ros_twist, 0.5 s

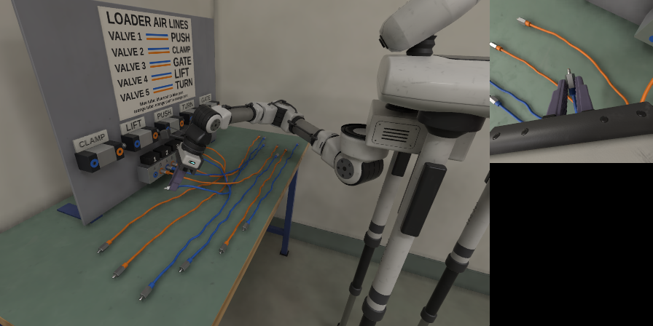R 733 231 102, 35 34 -87, 69 -73 -1, 14. Base. Camera 276 750 503, 36 -82 -44, -91 -41 2

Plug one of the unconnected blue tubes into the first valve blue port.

twist: {linear: {x: 0.079, y: -0.081, z: 0.013}, angular: {x: 0.00, y: 0.01, z: -0.70}}
gripper: {position: 0.000}
cmd_vel: {linear: {x: 0.000, y: 0.000}, angular: {z: 0.000}}
